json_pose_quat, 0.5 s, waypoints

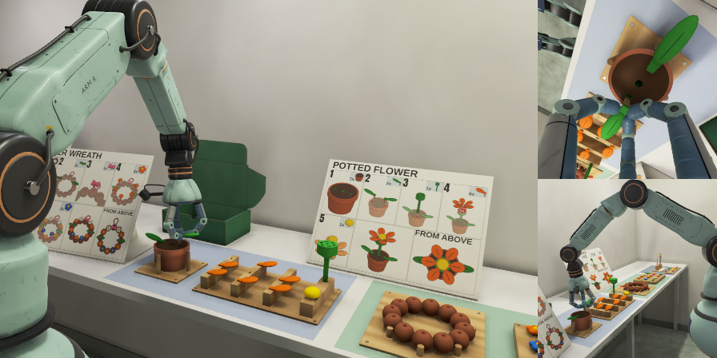R 513 123 81, -10 -14 -99, 99 3 -11, 7, tips 0 -20 133, 6 4 132, -6 5 132. Base. Camera -310 -501 457, 88 42 -21, 44 -90 3
{"arm": {"position": [0.513, 0.123, 0.081], "rotation": [0.011, 0.692, 0.717, -0.084], "gripper": 0.007, "thumb": [0.000, -0.020, 0.133], "index": [0.006, 0.004, 0.132], "middle": [-0.006, 0.005, 0.132]}, "base": [0.000, 0.000, 0.000]}

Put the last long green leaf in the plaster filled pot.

{"arm": {"position": [0.513, 0.123, 0.075], "gripper": 0.000, "thumb": [0.000, -0.013, 0.130], "index": [0.000, 0.000, 0.127], "middle": [0.000, 0.000, 0.127]}}
